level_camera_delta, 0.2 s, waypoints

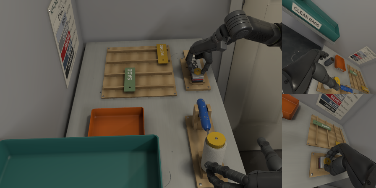R 186 669 896, -1 100 -1, -89 0 46, 20, tips 15 30 124, 24 65 125, 7 64 125, -10 43 56, -22 42 51. L 171 488 372, -30 33 89, 91 -19 38, 96, tips 15 12 123, 21 -106 124, 4 -106 125, -13 -107 122, -28 -104 102. Base. Camera 721, -2 66 75, 100 3 0

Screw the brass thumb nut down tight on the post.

R499500496500530499485t502517495i499493498m500491497r500500500l501500501 L499500499 B500500500
